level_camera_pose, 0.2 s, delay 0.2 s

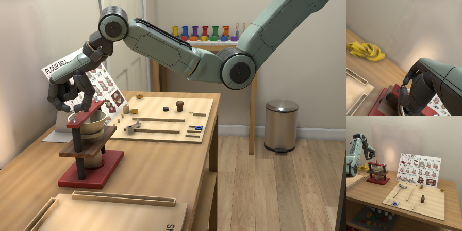R -278 365 993, -2 100 0, -98 -2 19, 1, tips 22 41 129, 24 69 131, 8 53 78, -14 51 69. Base. Camera 582, -1 36 93, 100 3 0
R430591498498600500402498519001t500500500i500500500m500500500r500500500 B500500500

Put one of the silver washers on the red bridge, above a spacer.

R431592498497600501402497519001t500503499i500497499m500500501
